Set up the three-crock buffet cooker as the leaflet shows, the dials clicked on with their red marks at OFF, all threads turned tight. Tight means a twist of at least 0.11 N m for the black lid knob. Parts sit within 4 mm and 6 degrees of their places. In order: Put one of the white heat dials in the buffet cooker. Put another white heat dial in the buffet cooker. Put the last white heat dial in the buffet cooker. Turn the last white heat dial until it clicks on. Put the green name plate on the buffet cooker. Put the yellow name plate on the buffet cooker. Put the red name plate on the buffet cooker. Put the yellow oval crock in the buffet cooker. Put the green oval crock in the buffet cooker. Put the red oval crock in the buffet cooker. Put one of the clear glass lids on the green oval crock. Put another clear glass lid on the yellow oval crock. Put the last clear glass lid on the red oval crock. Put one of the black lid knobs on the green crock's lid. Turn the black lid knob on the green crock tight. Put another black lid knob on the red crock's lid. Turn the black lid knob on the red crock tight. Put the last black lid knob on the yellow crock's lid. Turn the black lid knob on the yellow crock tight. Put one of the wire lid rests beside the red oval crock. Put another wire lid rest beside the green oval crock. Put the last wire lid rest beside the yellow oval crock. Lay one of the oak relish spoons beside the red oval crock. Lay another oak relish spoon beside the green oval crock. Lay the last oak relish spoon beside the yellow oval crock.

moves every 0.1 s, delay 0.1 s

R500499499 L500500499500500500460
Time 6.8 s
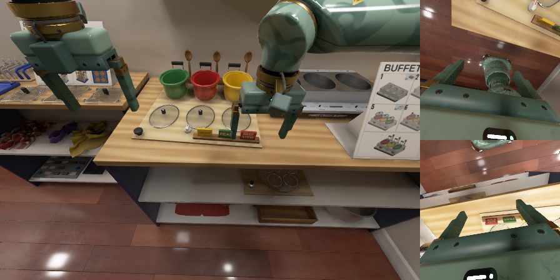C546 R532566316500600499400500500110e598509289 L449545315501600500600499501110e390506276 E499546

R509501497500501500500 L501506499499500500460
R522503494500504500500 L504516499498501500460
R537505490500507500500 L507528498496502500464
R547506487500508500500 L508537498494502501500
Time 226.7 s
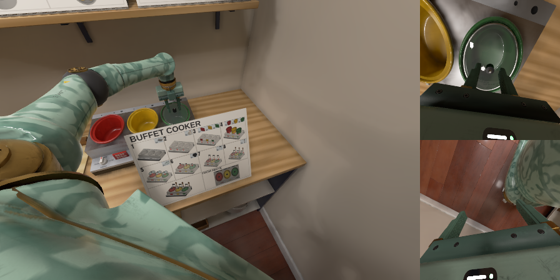C550 R577729199487597478414500551110e596605207 L460618398502600500594498535040e424551335 E530550

L510490478500514500500
L511496473500517501500
L512498472500518501500
L512499472499518500500
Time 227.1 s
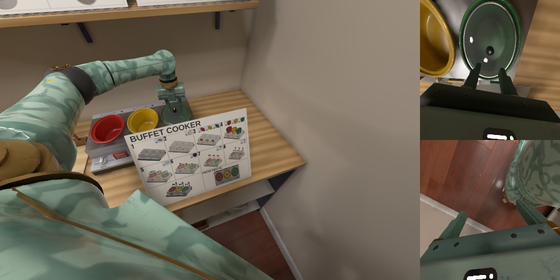C550 R577729199487597478414500551110e596605207 L464615388501600501599499512040e417549333 E530550

L511499473499517500500
L509499478499514500500
L507499484499511500500
L504500491
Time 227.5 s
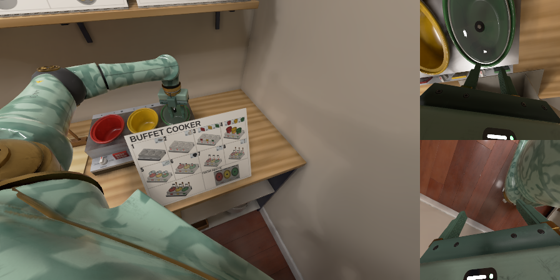C550 R577729199487597478414500551110e596605207 L468614379501600500600499491040e413549331 E530550

L501500496500502500500
L500500499
Le501496501
hold
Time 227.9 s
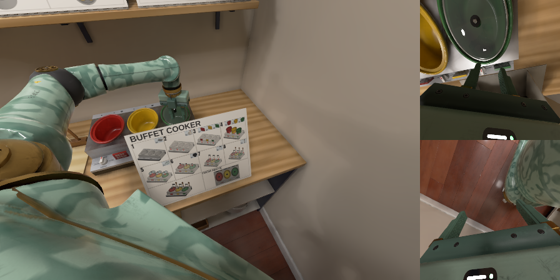C550 R577729199487597478414500551110e596605207 L468615378501600500599499489040e413549331 E530550

hold
hold
B499501505
B496504515
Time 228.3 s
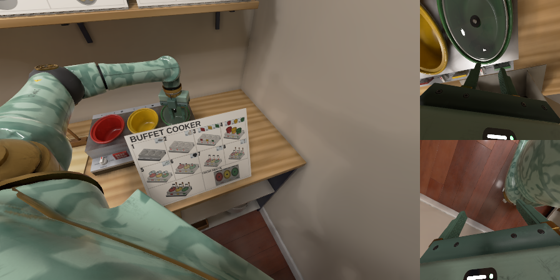C550 R576730199487597478414500551110e595605207 L468615378501600500599499489040e413548331 E530550

B493507526
B490510536
B488512545
B485514554
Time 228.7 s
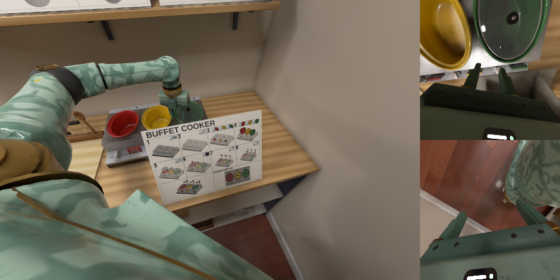C550 R577730199487597478414500551110e596605207 L468615378501600500599499489040e413548331 E530550

B483517563
B481519570
B479519573
B478520577
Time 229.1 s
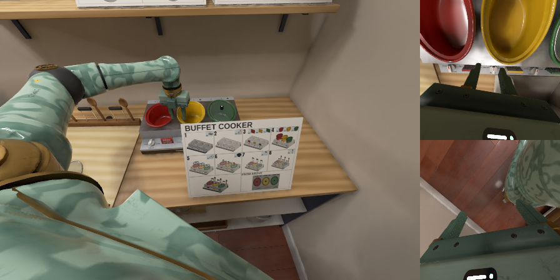C550 R577729199487597478414500551110e596605207 L468615378501600500599499489040e413548330 E530550

B478521579
B477521580
B477521580
B479520576
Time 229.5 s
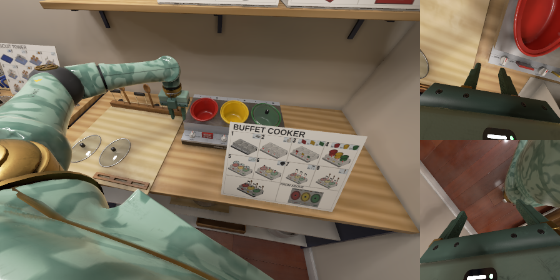C550 R577729199487597478414500551110e596605207 L468615378502600500599499489040e414548331 E530550

B480519573
B481517567
B483516560
B486514552
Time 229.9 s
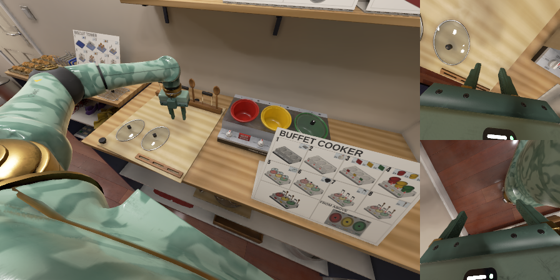C550 R577729200487597478414500551110e596605207 L468615378502600500599498489040e414548331 E530550

B488512544
B491509533
B493506523
B496504513
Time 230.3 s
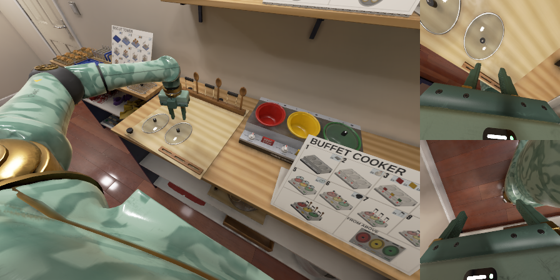C550 R577729199487597478414500551110e596605207 L468615378502600500599498489040e414548331 E530550

hold
hold
hold
hold
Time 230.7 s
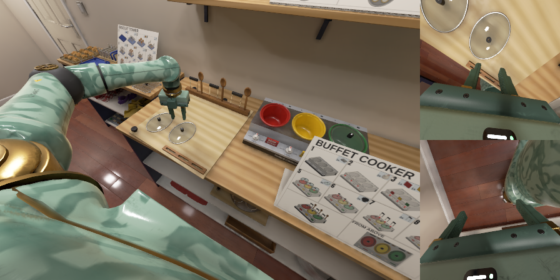C550 R577730199487597478414500551110e595605207 L468615378501600500599499489040e413548331 E530550

hold
hold
hold
L499506503500504500500
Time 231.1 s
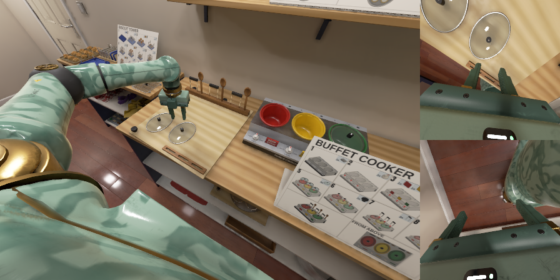C550 R577730199487597478414500551110e596605207 L468615378501600500599499489040e413548331 E530550

L498513507500509500500
L497521511500513501500
L497525514500516501500
L497528516500518500500
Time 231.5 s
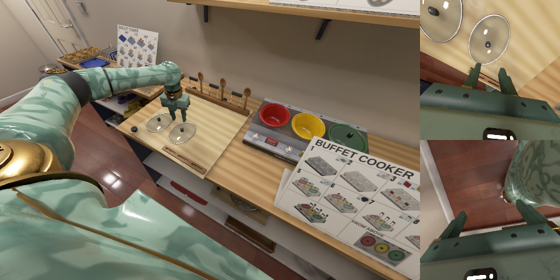C550 R577729199487597478414500551110e596605207 L467623382501600500596499471040e417553332 E530550

L497528516500518500500
L497524513500516501500
L497519511501513501500
L498513508501509500500
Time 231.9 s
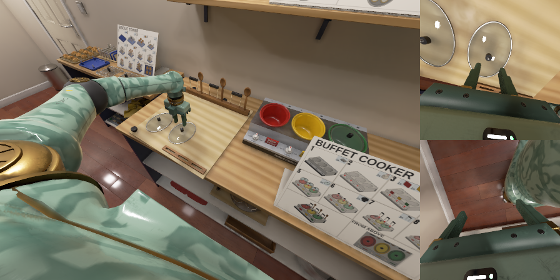C550 R577729199487597478414500551110e596605207 L466634388500600499586500450040e424558333 E530550

L499509505501506500500
L499504503501503500500
L500501501
hold
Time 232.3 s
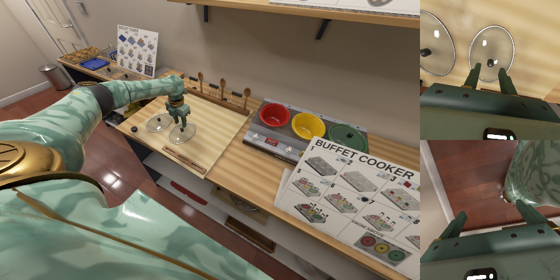C550 R577730199487597478414500551110e596605207 L466636390500600500583500445040e425560334 E530550

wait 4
L499499500
hold
hold
hold
L500506499
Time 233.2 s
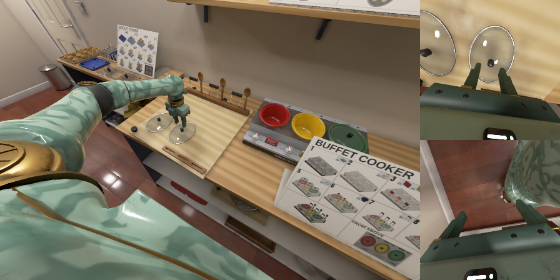C550 R577730199487597478414500551110e596605207 L466636390500600500584500445040e425560334 E530550

L500513499499500499500
L500519499
L500520499500500499500
L500516499
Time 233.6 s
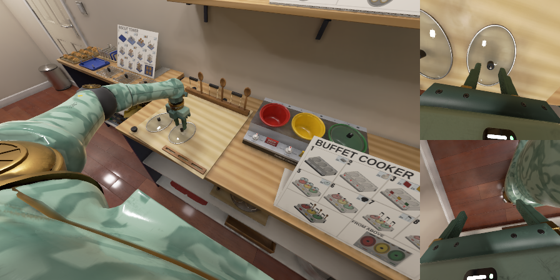C550 R577730199487597478414500551110e596605207 L466642390501600499584499445040e428564333 E530550

L499511500
L500505500
hold
hold
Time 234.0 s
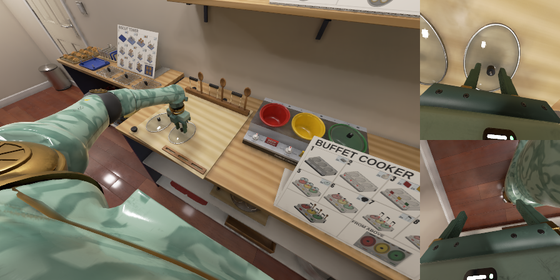C550 R577730199487597478414500551110e596605207 L466647390502600499584498445040e429565333 E530550

hold
L500499500500500500460
hold
L500500500
hold
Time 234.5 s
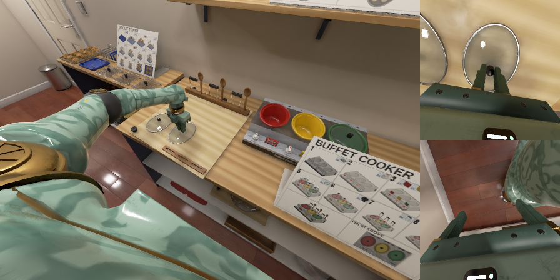C550 R577730199487597478414500551110e596605207 L466646390502600499584498445017e429565333 E530550

hold
hold
L499489501500498500500
L498477502500495500500
L496466506500490500500
